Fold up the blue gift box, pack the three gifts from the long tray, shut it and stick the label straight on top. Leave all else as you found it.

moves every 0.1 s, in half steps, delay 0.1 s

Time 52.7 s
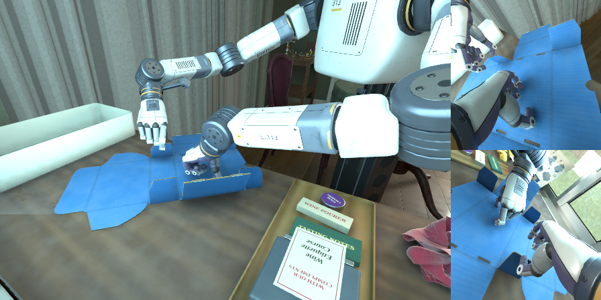C528 R456579397502600491526491404027t515519606i516578608m506544574r490540566l478539560e502528481 L489594383510599509571499430030t515484607i516422607m506456574r490460566l478461560e562523314

R505542463t501496501
R504544472
R501542479
R498538487
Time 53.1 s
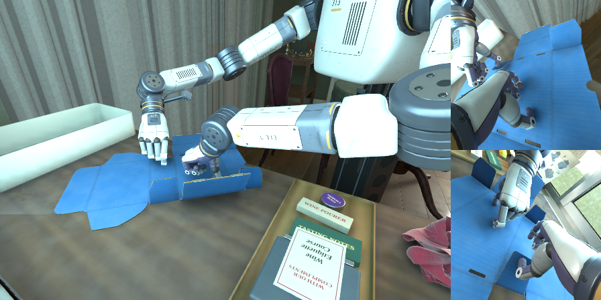C528 R458588390503599490526490404032t516514607i516578608m506544574r490540566l478539560e504531472 L489594383510599509571499430030t516484607i516422607m506456574r490460566l478461560e562523314

R496532492
R496526494
R497520497
R497520497t499501500
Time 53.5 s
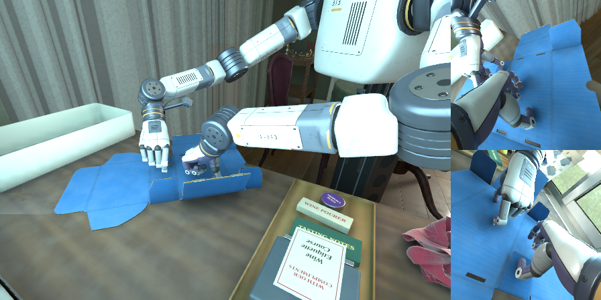C528 R458591389503599490526490404032t517514607i516578608m506544574r490540566l478539560e505531469 L489594383510599508571499430030t515484607i516422607m506456574r490460566l478461560e562523314

R497516497t499501499 Lt498501502
R497496497
R496468499t499501499e490490522
R497434508e483480541
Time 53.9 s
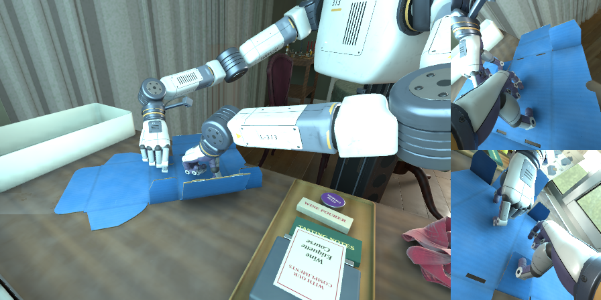C528 R458590389503600491526490404031t516515607i516578608m506544574r490540566l478539560e505531470 L489594383510599509571499430030t516485607i516422607m506456574r490460566l478461560e562523314

R500416523
R505426551
R509444576
R512476596
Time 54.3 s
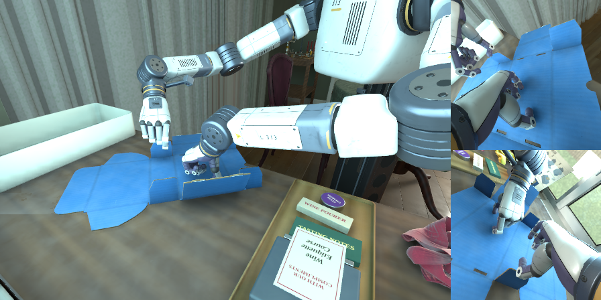C528 R459574395502600490526490404030t516516607i516578608m506544574r490540566l478539560e502528480 L489594383510599509571499430030t516485607i516422607m506456574r490460566l478461560e562523314

R514506601
R513530603
R514540601e532512588
R514544601e535508585
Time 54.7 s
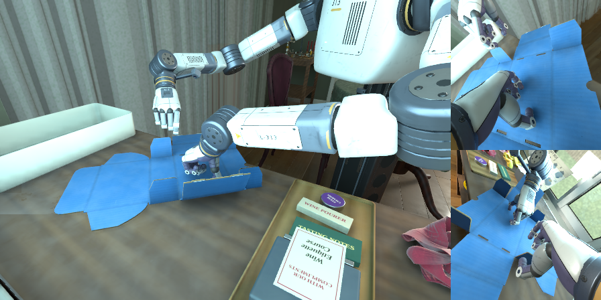C528 R463575416502599490526490404030t516516607i516578608m506544574r490540566l478539560e505530500 L489594383510599509571499430030t516485607i516422607m506456574r490460566l478461560e562523314

R514546601
R513546598
R514544595
R511536581
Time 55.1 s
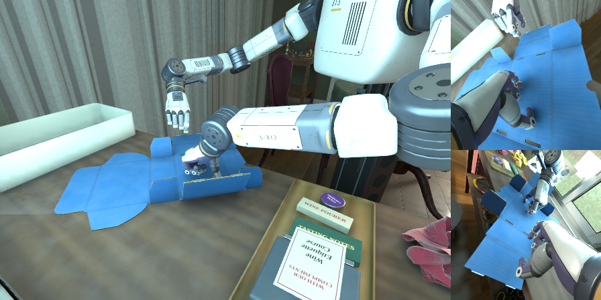C528 R466583436503599490526490404030t516516607i516578608m506544574r490540566l478539560e513532517 L489594383510599509571499430030t516485607i516422607m506456574r490460566l478461560e562523314

R506530564
R502518535
R498510512
hold
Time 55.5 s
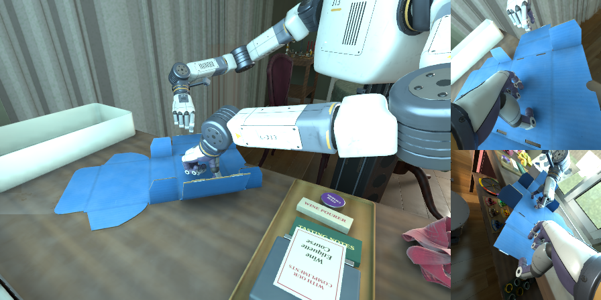C528 R468587447503599490526489404030t516516607i516578608m506544574r490540566l478539560e518532525 L489594383510599509571499430030t516485607i516422607m506456574r490460566l478461560e562523314

hold
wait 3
R496506499
hold
hold
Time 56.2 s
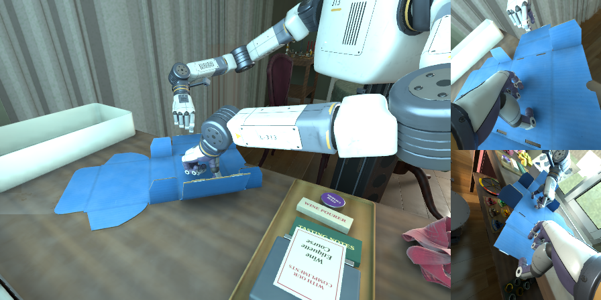C528 R468587447503599490526490404030t516516607i516578608m506544574r490540566l478539560e518532525 L489594383510599509571499430030t516485607i516422607m506456574r490460566l478461560e562523314

hold
R494516498
R492530497
R494538498
R494534498500498500500
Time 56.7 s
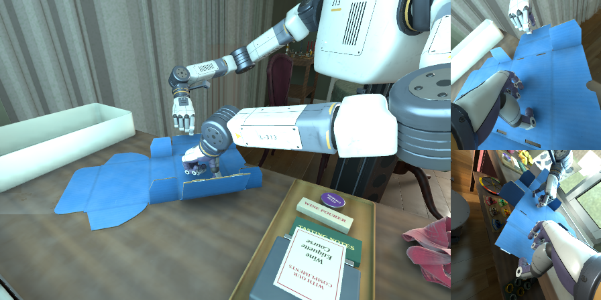C528 R468591447503599490526490404030t516516607i516578608m506544574r490540566l478539560e518533524 L489594383510599509571499430030t516485607i516422607m506456574r490460566l478461560e562523314

R496522492
R499512485
R500506483
R498504489
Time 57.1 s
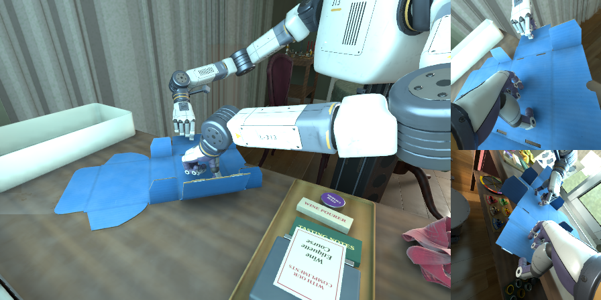C528 R468594446503599490527490404030t516515607i516578608m506544574r490540566l478539560e518535522 L489594383510599509571499430030t516485607i516422607m506456574r490460566l478461560e562523314

R497502490t500501500
R498498493 Lt498501502
R499494491
R499488491
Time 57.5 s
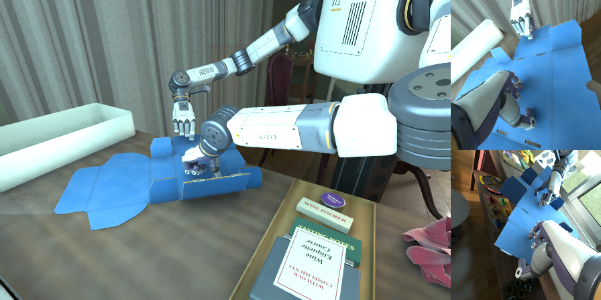C528 R468593445503600490527490404032t516514608i516578608m506544574r490540566l478539560e518535522 L489594383510599509571499430031t516485607i516422607m506456574r490460566l478461560e562523314

R498480487e492488504
R499474485t500503498
R501470479t499504498 Lt498500502
R503470475t499505497
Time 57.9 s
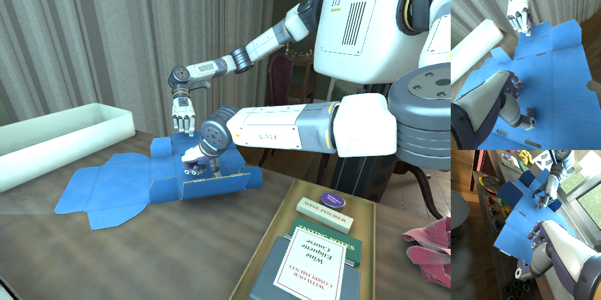C528 R468589444502600491526490404033t517513608i516578608m506544574r490540566l478539560e517533523 L488594383510599508571499430031t516485607i516422607m506456574r490460566l478461560e562523314

R503464474t499506497
R505458470t499506497
R504452465
R506446460
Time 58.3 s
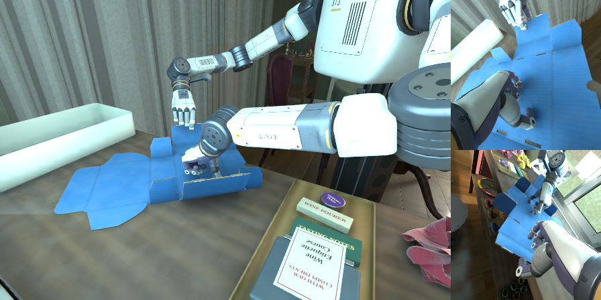C528 R470581440502600490527490404028t516517606i516578608m506544574r490540566l478539560e516531523 L489594383510599509571499430031t516485607i516422607m506456574r490460566l478461560e562523314

R506444453t499501499
R509448446t499500500
R511454436t499499500
R512462432t499498500
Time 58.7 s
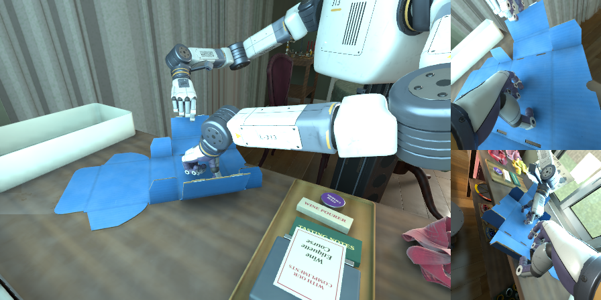C528 R472569431503599490527490404027t516518606i516578608m506544574r490540566l478539560e513529521 L489594383510599509571499430031t516485607i516422607m506456574r490460566l478461560e562523314

R512472432 Lt498500503
R511482434e478496462
R511492434t500499500
R510500438t500498500
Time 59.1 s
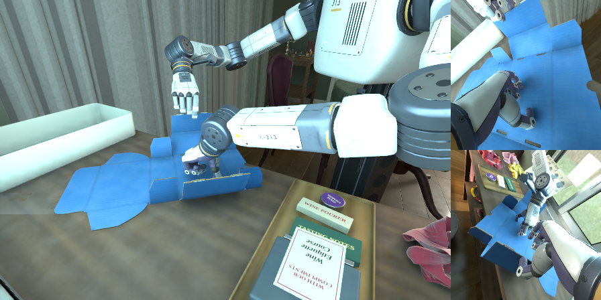C528 R476563418503600490527490404029t515517607i516578608m506544574r490540566l478539560e508528513 L489594383510599509571499430031t516485607i516422607m506456574r490460566l478461560e562523314

R511508442
R509512446
R508514450t501499500
R506516455
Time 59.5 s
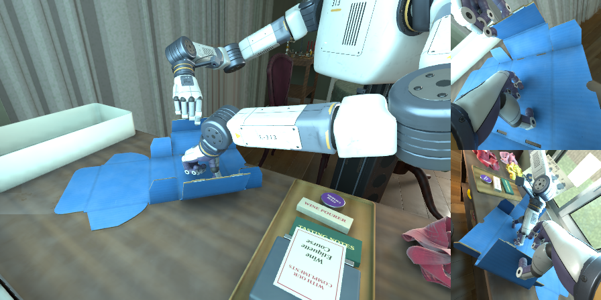C528 R479564407503600490527490404030t515516607i516578608m506544574r490540566l478539560e506529505 L488594383510599509571499430031t516485607i516422607m506456574r490460566l478461560e562523314

R503518463
R501512475 Lt498499503
R494490498
R489466517
